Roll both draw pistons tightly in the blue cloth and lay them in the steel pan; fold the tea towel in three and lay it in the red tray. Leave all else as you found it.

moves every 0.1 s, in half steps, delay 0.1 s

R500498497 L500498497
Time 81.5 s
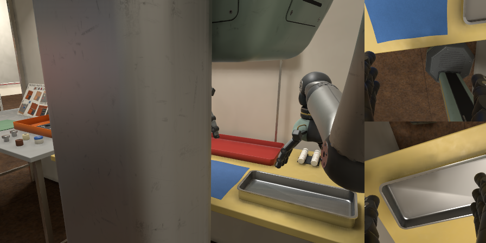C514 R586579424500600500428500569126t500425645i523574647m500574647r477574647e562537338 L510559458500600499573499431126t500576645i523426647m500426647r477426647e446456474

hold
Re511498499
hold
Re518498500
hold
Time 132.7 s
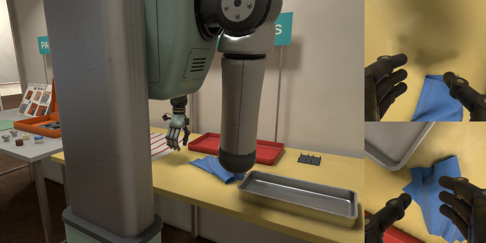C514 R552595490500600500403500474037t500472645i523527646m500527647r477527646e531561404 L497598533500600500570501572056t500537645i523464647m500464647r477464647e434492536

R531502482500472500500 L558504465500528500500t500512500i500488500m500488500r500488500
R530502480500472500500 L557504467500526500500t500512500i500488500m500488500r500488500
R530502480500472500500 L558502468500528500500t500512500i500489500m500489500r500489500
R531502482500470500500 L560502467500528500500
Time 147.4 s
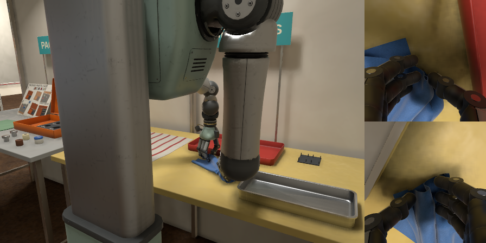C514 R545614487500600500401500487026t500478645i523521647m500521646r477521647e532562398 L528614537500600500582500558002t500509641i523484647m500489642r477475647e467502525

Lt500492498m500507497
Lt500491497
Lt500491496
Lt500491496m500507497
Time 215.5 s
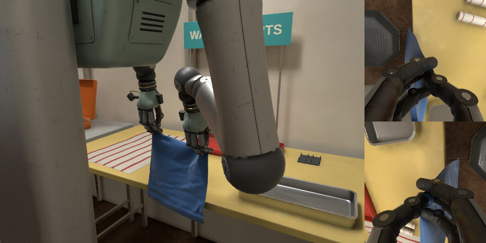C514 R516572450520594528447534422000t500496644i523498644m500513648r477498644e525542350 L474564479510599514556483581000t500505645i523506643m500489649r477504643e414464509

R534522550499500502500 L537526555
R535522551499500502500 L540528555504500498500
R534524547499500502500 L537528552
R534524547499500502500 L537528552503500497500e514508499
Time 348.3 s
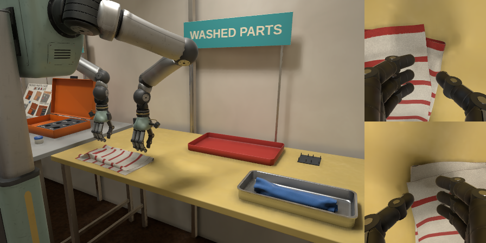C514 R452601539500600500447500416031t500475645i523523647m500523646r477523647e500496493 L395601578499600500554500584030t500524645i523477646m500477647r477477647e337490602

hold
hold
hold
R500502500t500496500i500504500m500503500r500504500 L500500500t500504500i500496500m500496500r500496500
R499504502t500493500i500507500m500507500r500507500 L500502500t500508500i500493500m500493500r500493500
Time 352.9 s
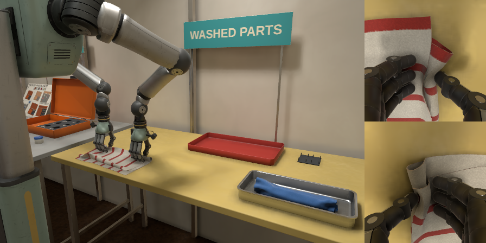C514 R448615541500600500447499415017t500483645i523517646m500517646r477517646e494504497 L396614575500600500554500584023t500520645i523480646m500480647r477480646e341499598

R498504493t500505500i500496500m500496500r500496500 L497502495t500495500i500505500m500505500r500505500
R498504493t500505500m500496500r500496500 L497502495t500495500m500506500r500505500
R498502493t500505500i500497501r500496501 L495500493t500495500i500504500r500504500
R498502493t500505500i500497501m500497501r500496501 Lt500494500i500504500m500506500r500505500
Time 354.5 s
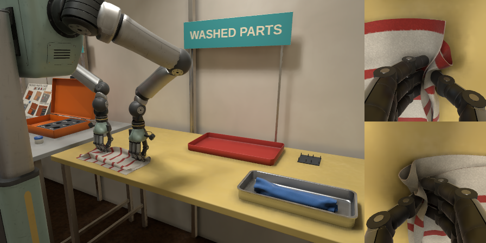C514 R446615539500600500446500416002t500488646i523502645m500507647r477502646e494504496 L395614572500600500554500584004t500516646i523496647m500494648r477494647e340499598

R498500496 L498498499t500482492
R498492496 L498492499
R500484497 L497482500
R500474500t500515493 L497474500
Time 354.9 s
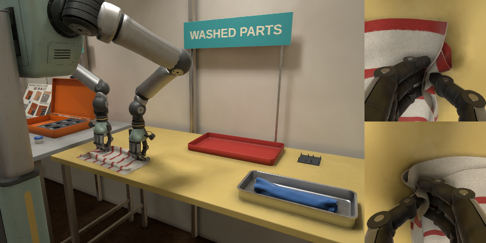C514 R446614539500600500447500415000t500490645i523498643m500508647r477499645e494504496 L395614573500600500554500584002t500514645i523498646m500494647r477497646e340499598

R500470500 L500472500
R500470500 L500472500e505480507
R500476500 L500476500
R500482500e502486507 L501480498
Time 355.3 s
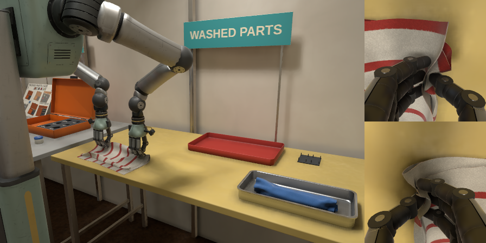C514 R447608539500600500447500416000t500491644i523498643m500508647r477499645e496501496 L395608573500600500554500584002t500513645i523498645m500494647r477497646e339494600

R498490499 L501488498
hold
hold
hold
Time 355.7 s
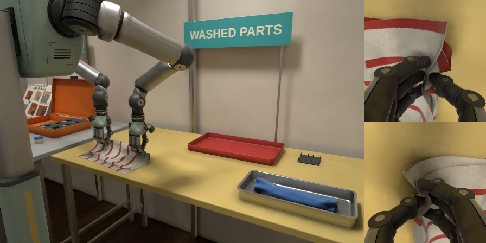C514 R446606539500600500447500416000t500491644i523498643m500508647r477499645e496500497 L395606573500600500554500584002t500513645i523498645m500494647r477497646e340494600

R503478505 L503478505
R508454512 L507454514
R513428522 L513428522
R516414527e512448513 L516414527
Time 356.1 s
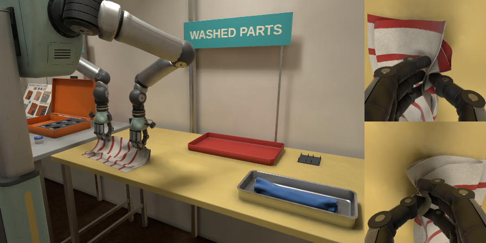C514 R448600541500600500446500416000t500491644i523498643m500509647r477499645e497497497 L396599575500600500554500584002t500513645i523498645m500494647r477497646e339491601

R523406535e512422523 L521408534
R528410542e507408529 L526410540
R530420549e498414530 L531418550
R536422557e494428526 L537422558e516444503
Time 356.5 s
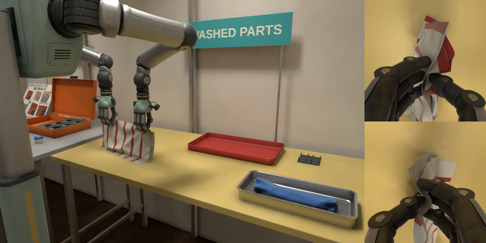C514 R454579551500600500447500416000t500491644i523498643m500509647r477499645e500477502 L403578585500600500554500584002t500513645i523498645m500494647r477497646e339477604

R539424562e491430523 L539424559e527432499
R537428558e485426524 L537428558e528424498
R531440547e483434523 L531440547500498500500e526432494
R521456531e487458515 L520456532e522456492
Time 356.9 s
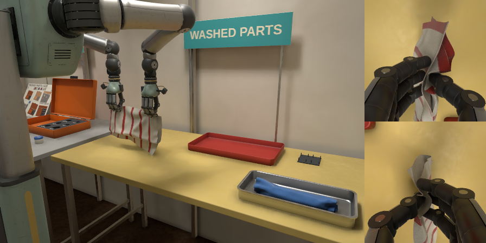C514 R461565563500600500446500416000t500491644i523498643m500509647r477499645e498465505 L410565596500600500554500584002t500513645i523498645m500494647r477498646e343465604

R510476516 L510476516
L502492504
R498498499 L498498499
hold
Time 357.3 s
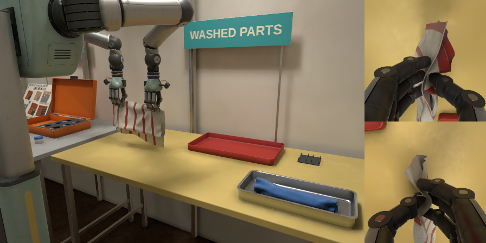C514 R463561566500600500447500416000t500491644i523498643m500509647r477499645e497460507 L412561600500600500553500585002t500513645i523498645m500494647r477498646e345459603

hold
hold
hold
hold
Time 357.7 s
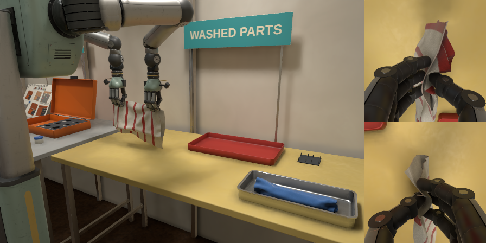C514 R463561566500600500447500416000t500491644i523498643m500509647r477499645e497460507 L412561600500600500553500585002t500513645i523498645m500494647r477498646e345459603

B501495500
B502487500
B503477500
B504469499
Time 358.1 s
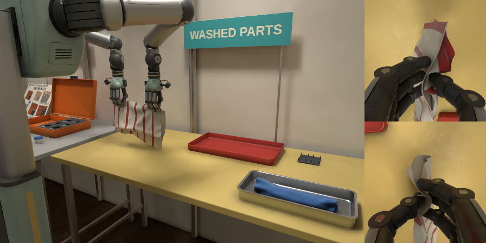C514 R467561565500600500447500415000t500491644i523498643m500509647r477499645e501460505 L416561598500600500553500585002t500513645i523498645m500494647r477498646e350459601

B506461499
B507454499
B508447498
B508442498
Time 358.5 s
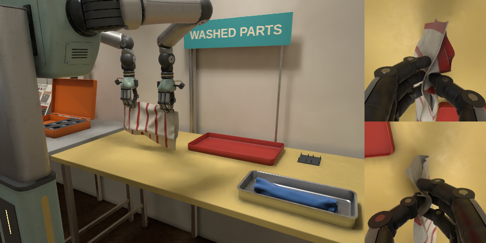C514 R486561556500600500446500416000t500491644i523498643m500509647r477499645e519460496 L435561590500600500554500584002t500513645i523498645m500494647r477498646e368459593

B509438499
B510434499
B510433498
B510431498
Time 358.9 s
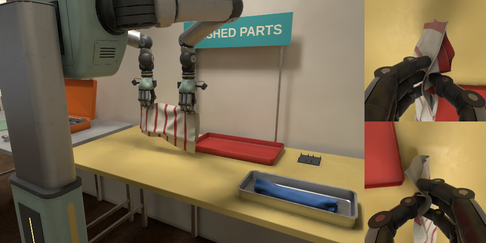C514 R512561544500600500446500416000t500491644i523498643m500509647r477499645e545460484 L461561578500600500554500584002t500513645i523498645m500494647r477498646e394459582

B510432498
B510431498
B509435498
B509439499
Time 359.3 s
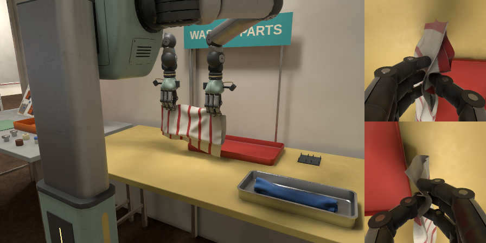C514 R537561532500600500445500416000t500491644i523498643m500509647r477499645e566460474 L486561567500600500554500584002t500513645i523498645m500494647r477498646e416459572

B508444499
B507449499
B506456498
B506462499
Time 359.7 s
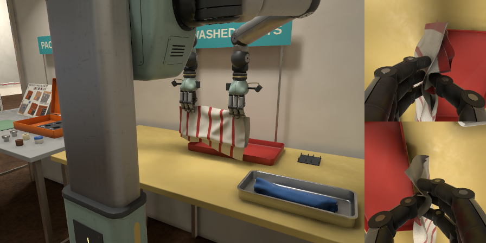C514 R561561521500600500445500416000t500491644i523498643m500509647r477499645e593460461 L511561555500600500555500584002t500513645i523498645m500494647r477498646e443459560

B505470499
B503478500
B502487500
hold
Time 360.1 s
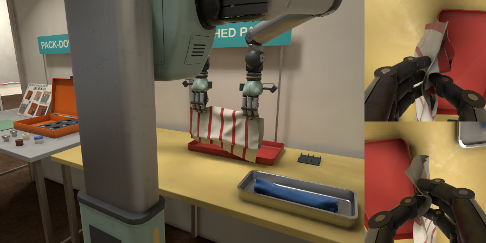C514 R571561516500600500445500417000t500491644i523498643m500509647r477499645e603460457 L520561551500600500555500584002t500513645i523498645m500494647r477498646e453459556

hold
hold
hold
hold
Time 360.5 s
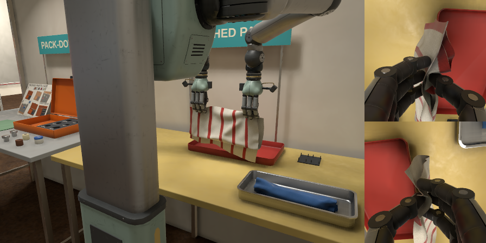C514 R570561517500600500445500416000t500491644i523498643m500509647r477499645e603460457 L519561551500600500555500584002t500513645i523498645m500494647r477498646e453459556

hold
hold
hold
hold
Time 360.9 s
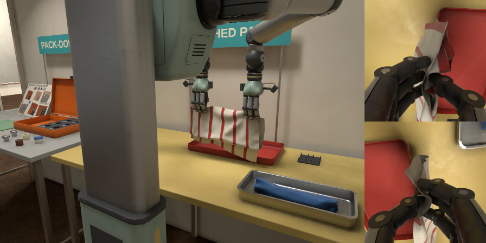C514 R571561516500600500445500417000t500491644i523498643m500509647r477499645e603460457 L520561551500600500555500584002t500513645i523498645m500494647r477498646e453459556

hold
hold
hold
hold
R507502511503500497500 L507502511503500497500
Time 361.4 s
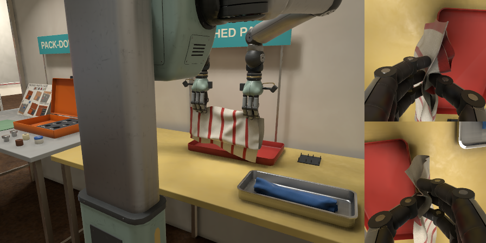C514 R570561517500600500445500417000t500491644i523498643m500509647r477499645e603460457 L520561551500600500555500584002t500513645i523498645m500494647r477498646e453459556

R516508527505500497500 L513508524505500497500
R526514543510498495500 L522514539510498495500
R533520554512498492500 L528520550512498492500
R531528553512498492500 L528528550512498492500
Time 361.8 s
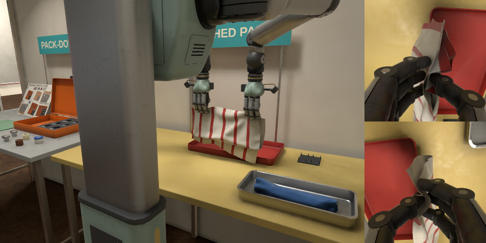C514 R575564524503600505446506416000t500491644i523498643m500509647r477499645e601462460 L524563558503600505554494584002t500513645i523498645m500494647r477498646e455461555

R523536541512498492500 L522538539512498492500
R516552524512500492500 L513552524512500492500
R511566515511500493500 L508564515511500493500
R513578522512500492500 L513578522512500492500
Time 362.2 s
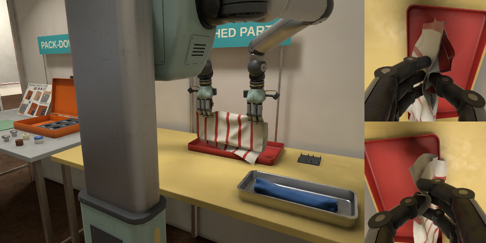C514 R580572532508599512447514417000t500491644i523498643m500509647r477499645e599466462 L528571566508599512553486583002t500513645i523498645m500494647r477498646e457466555

R523584535515500492500 L523584535513500490500
R532586548516500490500e472556521 L531584550516500490500
R539580556517500489500e464558527 L536580557517500489500
R539574556517500489500e460562526 L537574558517500489500
